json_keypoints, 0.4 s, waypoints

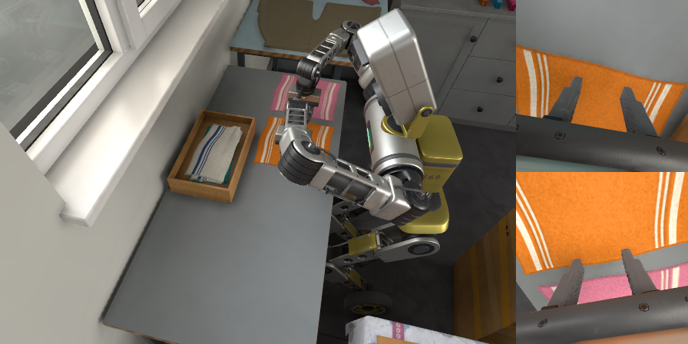R 295 -262 43, 0 0 -100, 99 -15 0, 50. L 328 -52 43, 0 0 -100, 99 -14 0, 50. Base. Camera 367 723 931, 6 -62 -78, -100 -10 0
{"right": {"points": [294.9, -261.8, 163.5, 260.8, -256.7, 43.4, 329.7, -267.1, 43.6]}, "left": {"points": [327.6, -51.9, 162.9, 362.5, -56.9, 42.9, 293.0, -46.8, 42.8]}, "base": [0.0, 0.0, 0.000]}

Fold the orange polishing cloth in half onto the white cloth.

{"right": {"points": [296.1, -262.2, 133.8, 262.0, -257.2, 13.7, 330.9, -267.6, 13.9]}, "left": {"points": [327.2, -49.9, 132.8, 362.2, -55.0, 12.9, 292.7, -44.8, 12.8]}}
